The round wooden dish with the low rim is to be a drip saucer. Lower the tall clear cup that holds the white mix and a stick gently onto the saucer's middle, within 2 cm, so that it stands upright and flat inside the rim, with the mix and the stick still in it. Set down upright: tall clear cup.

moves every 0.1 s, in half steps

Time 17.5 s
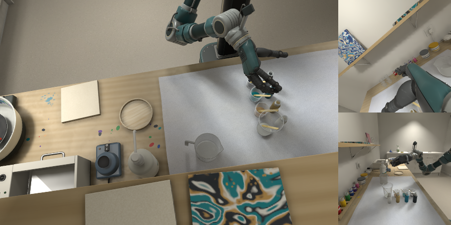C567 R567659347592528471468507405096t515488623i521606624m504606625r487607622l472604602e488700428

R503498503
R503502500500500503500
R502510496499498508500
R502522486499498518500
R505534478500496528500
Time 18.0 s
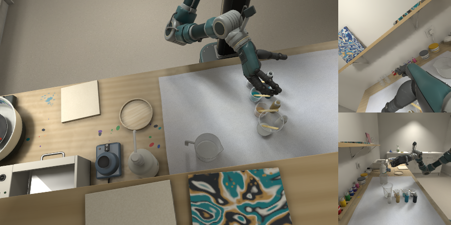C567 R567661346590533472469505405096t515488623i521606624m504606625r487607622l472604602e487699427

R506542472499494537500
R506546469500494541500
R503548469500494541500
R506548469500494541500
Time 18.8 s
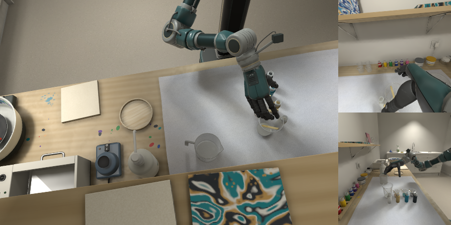C567 R568683333561576480481490402096t515488623i521606624m504606625r487607622l472604602e488688415

R507544471499494537500
R506538475499494534500
R505528483500496526500
R504518492500498516500
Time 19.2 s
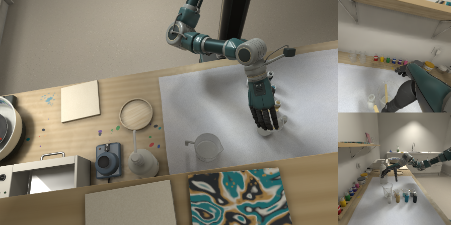C567 R568692327543588482488486402096t515488623i521606624m504606625r487607622l472604602e492685411

R502510496499498508500
hold
hold
R503498503
hold
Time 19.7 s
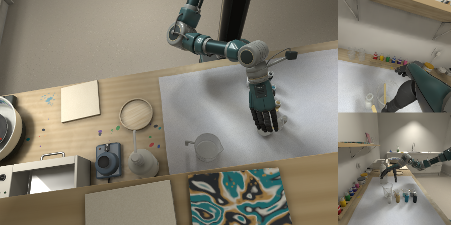C567 R568693327540590482489485402096t515488623i521606624m504606625r487607622l472604602e492685410

hold
hold
R503498503
R504498505
hold
R503498503
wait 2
R504510499
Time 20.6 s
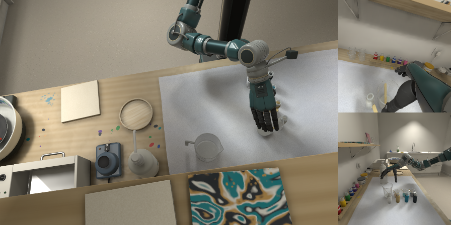C567 R568693327540590482489485402096t515488623i521606624m504606625r487607622l472604602e492685410

R509522498
R510538497
R510546497
R509550498
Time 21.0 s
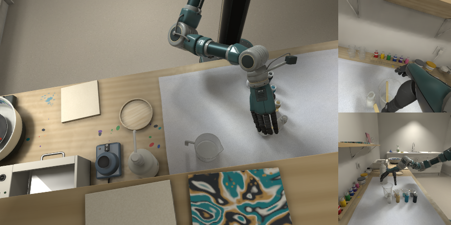C567 R570700326540590482489485402096t515488623i521606624m504606625r487607622l472604602e493687411

R507542499t500502501i500498501m500497500r500497500l500498501
R504530502t500508501i500492501m500492500r500492500l500494503
R503522503t500511501i500489501m500488500r500488500l500492504e505514509
Rt500512500i500487500m500488500r500488500
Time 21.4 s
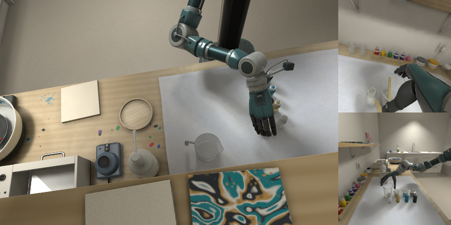C567 R570707326540590482489485402088t515495624i521598626m504599625r488599622l472599605e494690413

Rt500512500i500489500m500488500r500488500l500496502
Rt500502501i500500501m500502500r500497500l500496502
R501500502t500505501i500499501m500504500
Rt500509502i499496501m500503500
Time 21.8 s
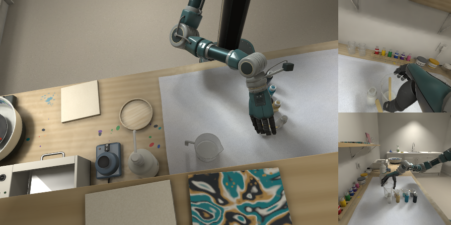C567 R571707326540590482489485402080t515500625i521596626m504594625r488591622l472594608e495691413

Ri499493501
Rt500509501i499491501m500497500r500498500l501498501
hold
Rt500507500
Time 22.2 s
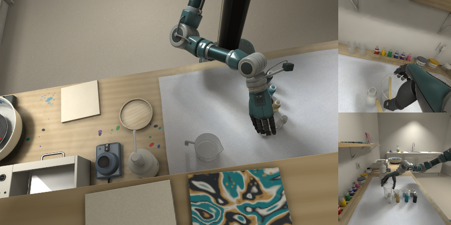C567 R571707326540590482489485402076t515503625i521595626m504593625r488590622l473592608e495691413

Rm500499500
Rt500507500i500491501m500499500r500499500
R501494502
R501488502t500508500i500490500m500498500r500498500l500499500
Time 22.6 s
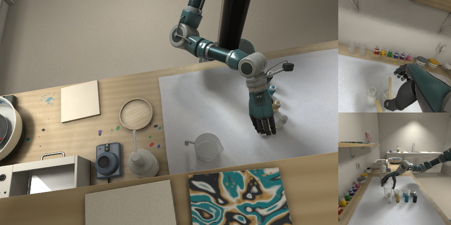C567 R571707326540590482489485402074t515504625i521594626m504592625r488589622l473591608e495691413

R501474502
R501460504
R503452503
R501458502
